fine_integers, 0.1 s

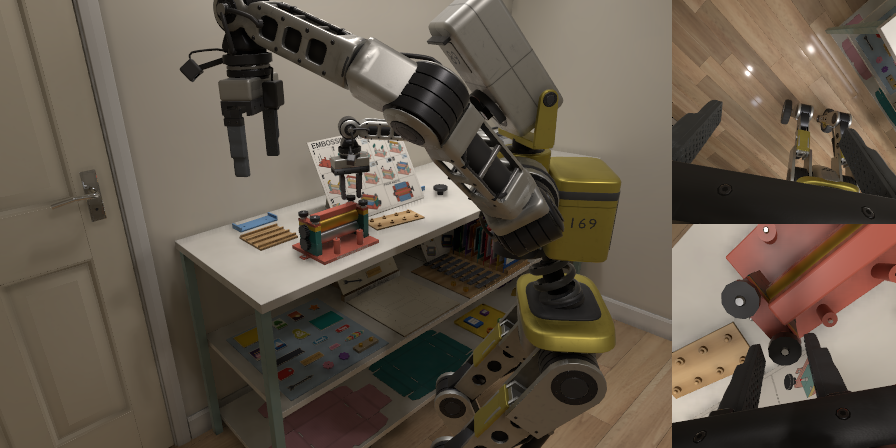R 482 -399 137, 0 0 -100, 88 48 0, 38. L 458 317 442, 0 0 -100, 0 -100 0, 110. Base. Camera 157 985 622, 24 -89 -38, -97 -25 -5
48212,-39893,13655,16004,27015,29,3771,45799,31651,44156,31413,10,1,11000,0,0,0

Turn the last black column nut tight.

48219,-39913,13665,8600,30205,35,3770,45803,31650,44156,31413,11,1,11000,3,-1,0
